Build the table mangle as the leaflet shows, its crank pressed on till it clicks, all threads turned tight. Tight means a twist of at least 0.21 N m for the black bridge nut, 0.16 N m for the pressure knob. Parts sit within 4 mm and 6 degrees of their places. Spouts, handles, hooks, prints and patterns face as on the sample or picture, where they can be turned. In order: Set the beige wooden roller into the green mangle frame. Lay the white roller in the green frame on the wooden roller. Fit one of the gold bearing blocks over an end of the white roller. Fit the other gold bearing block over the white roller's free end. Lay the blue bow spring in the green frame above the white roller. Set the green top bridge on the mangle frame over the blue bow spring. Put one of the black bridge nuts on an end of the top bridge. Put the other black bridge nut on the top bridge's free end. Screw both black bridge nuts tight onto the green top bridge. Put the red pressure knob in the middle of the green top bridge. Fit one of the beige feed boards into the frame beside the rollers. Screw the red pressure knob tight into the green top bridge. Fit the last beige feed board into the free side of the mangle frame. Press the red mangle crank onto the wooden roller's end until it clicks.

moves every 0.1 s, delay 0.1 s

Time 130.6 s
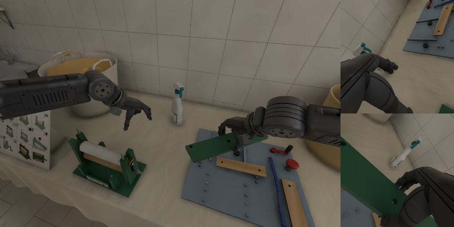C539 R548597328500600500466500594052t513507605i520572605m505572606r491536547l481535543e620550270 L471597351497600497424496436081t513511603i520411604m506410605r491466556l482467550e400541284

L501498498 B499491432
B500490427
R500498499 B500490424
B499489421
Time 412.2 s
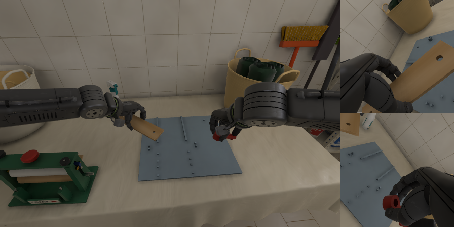C539 R538588328508600502472500596017t512521604i520552605m505551605r491536547l482535543e616541277 L470598353509599514443517419047t512492605i520432605m505432605r492464547l482465543e400539285

B482519553
B487514540
B493508523
B498504511
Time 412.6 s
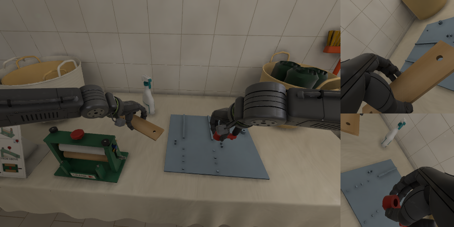C539 R538588328508600502472500596017t512521604i520552605m505551605r491536547l482535543e615542279 L470598353509599514443517419047t512492605i520432605m505432605r492464547l482465543e399539284

B498506515
B495513530
B491521547
B489527559
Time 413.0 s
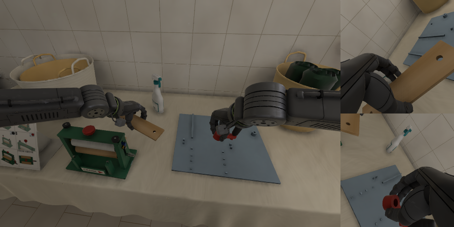C540 R537589328507600501472501596017t512521604i520552605m505551605r491536547l482535543e612541276 L469598353508599513443515419047t512492605i520432605m505432605r492464547l482465543e396539283

Rt503523493 B488529566
B488529566
B488527561
B490523552
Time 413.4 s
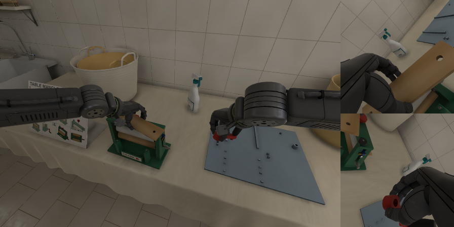C539 R538588328508600502472501596017t513522604i520552605m505551605r491536547l482535543e614541279 L470598353509599513443516419047t512492605i520432605m505432605r492464547l482465543e398539282

B493517539
B497509521
hold
hold
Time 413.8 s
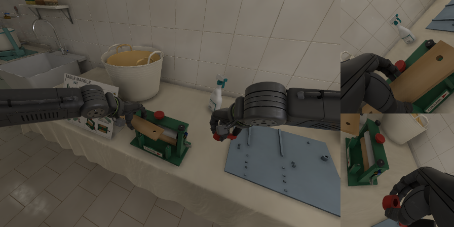C539 R538588328508600502472500596017t513522604i520552605m505551605r491536547l482535543e615542279 L471598353510599514443517419047t512492605i520432605m505432605r492464547l482465543e399539283

hold
hold
hold
hold
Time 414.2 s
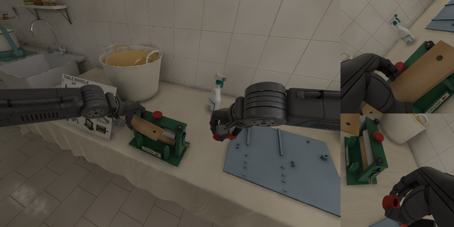C539 R537588328507600502472500596017t513522604i520552605m505551605r491536547l482535543e612542279 L470598353509599513443516419047t512492605i520432605m505432605r492464547l482465543e396539282

hold
hold
hold
hold
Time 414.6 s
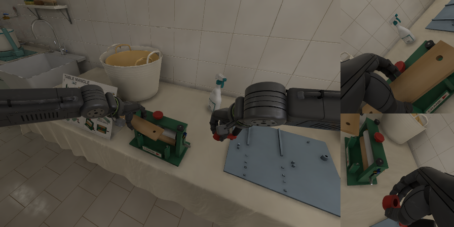C539 R538588328507600502472500596017t513522604i520552605m505551605r491536547l482535543e613542279 L470598353509599513443516419047t512492605i520432605m505432605r492464547l482465543e397539282

hold
L499511497503495499500
L499525497506491497500
L502543501510489494500
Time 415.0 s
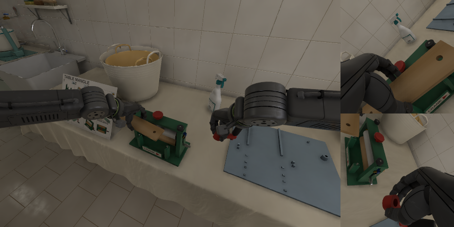C539 R538588328507600502472500596017t513522604i520552605m505551605r491536547l482535543e613542279 L470600353509598515445518418047t512492605i520432605m505432605r492464547l482465543e397539282

L506555507514491491500t502480497
L509562513518494489500
L511563517519497489500
L510557517517498491500e512580496
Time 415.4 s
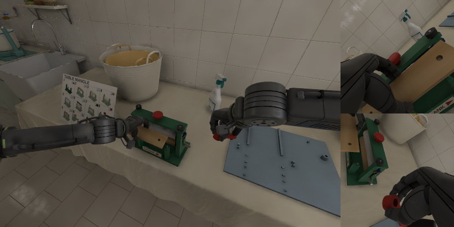C539 R538588328507600502472500596017t513522604i520552605m505551605r491536547l482535543e613542279 L472617357516594531456535417047t512491605i520432605m505432605r492464547l482465543e395558283

L509548515513499493500e515564495
L508539514509500496500
L507530512
L505519508503500499500
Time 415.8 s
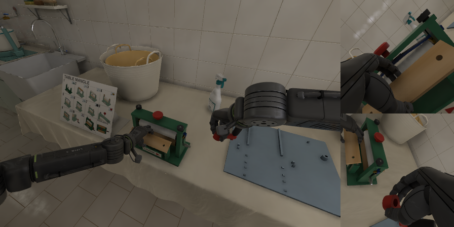C539 R538588328507600502472500596017t513522604i520552605m505551605r491536547l482535543e613542279 L475633363523587544460549423047t512491605i520432605m505432605r492464547l482465543e399580282

L503509504
hold
hold
hold
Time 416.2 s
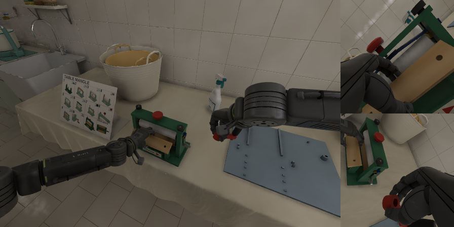C539 R538588328507600502472500596017t513522604i520552605m505551605r491536547l482535543e613542279 L476637364523586545460551424047t512491605i520432605m505432605r492464547l482465543e402586282

L501502503
L503505507
L504506510
L504506510501501501500
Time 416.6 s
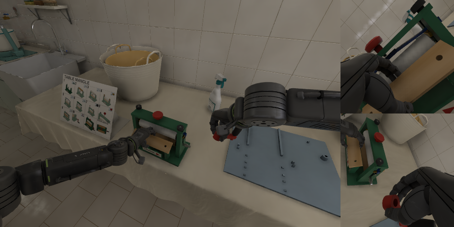C539 R538588328507600502472500596017t513522604i520552605m505551605r491536547l482535543e613542279 L477638366523586545460551424047t512491605i520432605m505432605r492464547l482465543e403587282

L503505507
L502504504
L501503502500500500500
Rm499491496 L501503501
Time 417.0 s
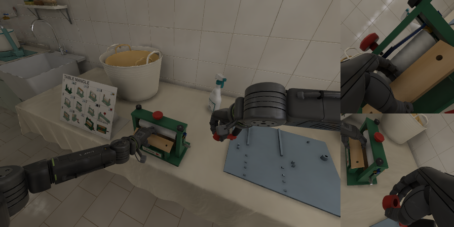C539 R538588328507600502472500596017t513522604i520552605m505551605r491536547l482535543e613542279 L478640369523586546459551424047t512491605i520432605m505432605r492464547l482465543e406588284

L500503501
L500503500
L500503500
L500504500
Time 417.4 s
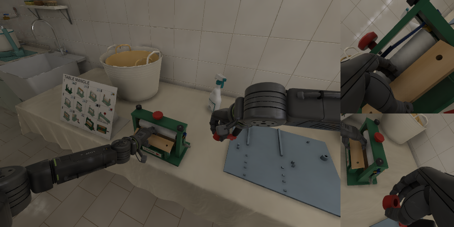C539 R538588328507600502472500596017t513522604i520552605m505551605r491536547l482535543e613542279 L478641369523586545459551424047t512491604i520432605m505432605r492464547l482465543e407589284

hold
hold
hold
hold
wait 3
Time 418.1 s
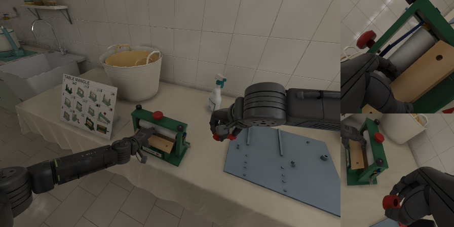C539 R538588328507600502472500596017t513522604i520552605m505551605r491536547l482535543e613542279 L478642369523586545459551424047t512492604i520432605m505432605r492464547l482465543e407589284

hold
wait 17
Rt501522492i498487495 Lt500480497m500510497
hold
hold
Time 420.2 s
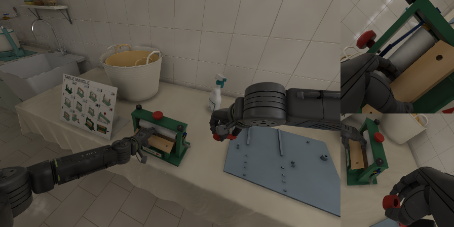C539 R538588328507600502472500596017t512522604i520552605m505551605r491536547l482535543e613542279 L478642369523586545459551424047t512492604i520432605m505433605r492464547l482465543e407589284

hold
hold
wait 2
Rt504522493i497487495
hold
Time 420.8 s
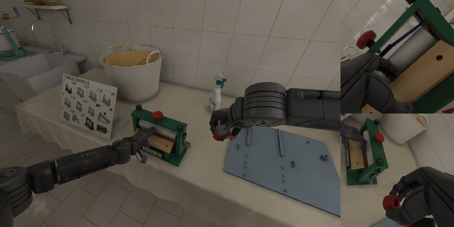C539 R538588328507600502472500596017t511522604i520552605m505551605r491536547l482535543e613542279 L478642369523586545459551424047t512492604i520432605m505433605r492464547l482465543e407589284

hold
hold
Lt500490499i500504499m500505499
Lt500501500i500501500m500501500
Li500499500m500499500
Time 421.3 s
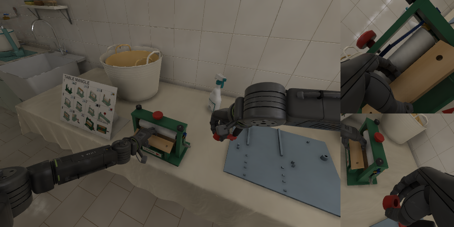C539 R538588328507600502472500596017t513522604i519552605m505551605r491536547l482535543e613542279 L478642369523586545459551424047t512492604i520432605m505433605r492464547l482465543e407589284

L500500499t500501500i500498500m500498500
Lt500501500i500497500m500497500
Lt500502500i500497500m500497500
Lt500502500
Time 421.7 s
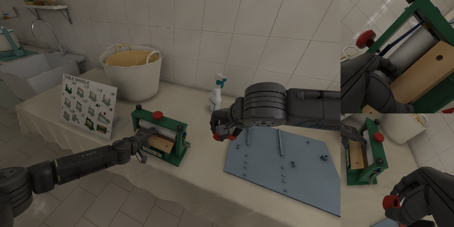C539 R538588328507600502472500596017t513522604i519552605m505551605r491536547l482535543e613542279 L478642369523586545459551424052t512495604i520430605m505430605r492464547l482465543e407590284

Lt500501500i500498500m500498500r500500501l500500501
Rt501522493 L498497497
L496492493t500499500
L494487488r500500501l501501502
